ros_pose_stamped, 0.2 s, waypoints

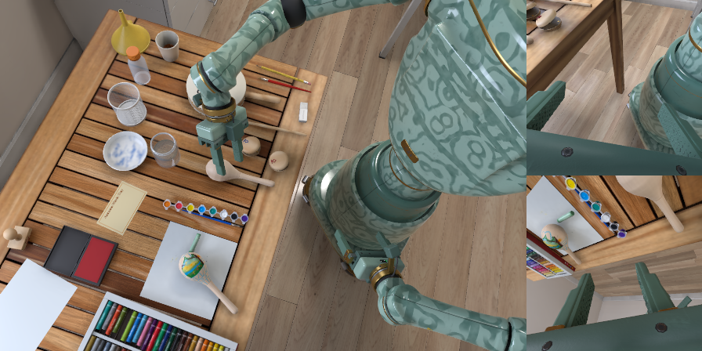R 539 -162 920, 11 56 -82, -88 -33 -33, 50. L 310 112 792, -21 -80 -55, -87 42 -27, 110. Camera 683 150 1767, -22 -28 -94, -89 46 7
right_pose: {position: {x: 0.5390, y: -0.1618, z: 0.9200}, orientation: {x: -0.807, y: 0.511, z: 0.109, w: 0.276}}
right_gripper: {position: 0.0500}
left_pose: {position: {x: 0.3102, y: 0.1121, z: 0.7918}, orientation: {x: 0.416, y: -0.778, z: 0.345, w: 0.321}}
left_gripper: {position: 0.1100}

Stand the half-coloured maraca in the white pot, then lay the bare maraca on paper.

right_pose: {position: {x: 0.5396, y: -0.1619, z: 0.9207}, orientation: {x: -0.807, y: 0.511, z: 0.110, w: 0.276}}
left_pose: {position: {x: 0.3106, y: 0.1122, z: 0.7693}, orientation: {x: 0.415, y: -0.778, z: 0.345, w: 0.321}}
